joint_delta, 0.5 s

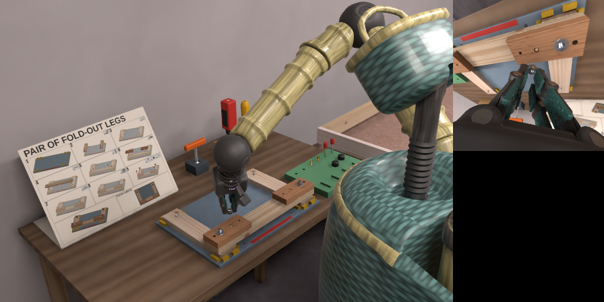R joints 127 11 69 125 92 78 -51, 549 98 134, 44 -17 -88, 34 94 -1, 13. Torso joints 504. Camera -418 644 862, 77 -44 -46, -52 -85 -5

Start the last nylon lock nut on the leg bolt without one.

R485459515486483488493492
